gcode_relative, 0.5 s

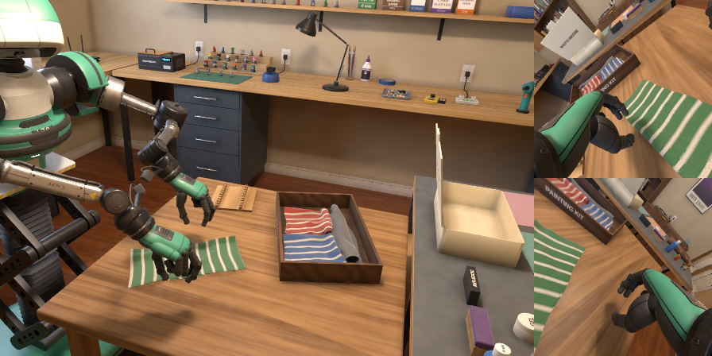R 644 -123 837, 4 1 -100, 90 43 4, 36, tips 15 21 124, 24 72 125, 7 72 125, -10 41 66, -22 39 59. L 538 113 825, 6 0 -100, -95 -31 -6, 36, tips 15 -21 125, 24 -72 126, 6 -72 125, -10 -40 66, -22 -39 59. Base. Camera 1109 -728 1425, -36 84 -42, 91 41 4

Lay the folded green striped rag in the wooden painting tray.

T1 G91 G1 X29.7 Y2.2 Z-3.9 A-0.3 B1.1 C6.5 S36.2
T2 G91 G1 X-4.7 Y-20.9 Z-8.7 A-0.2 B1.9 C11.5 S35.5
